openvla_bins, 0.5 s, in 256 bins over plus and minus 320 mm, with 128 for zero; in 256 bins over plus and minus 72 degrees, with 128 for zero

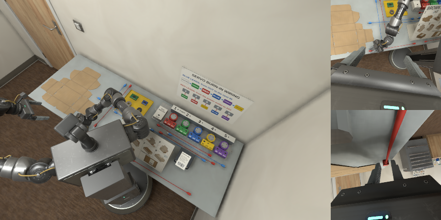R -775 84 1477, -81 1 59, -32 82 -47, 29. L -731 4 1066, 40 9 91, 60 72 -34, 110. Base. Camera 1404, 6 -48 -88

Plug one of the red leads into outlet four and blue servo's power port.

128 128 128 128 128 128 0 128 128 128 128 128 128 162 128 128 128
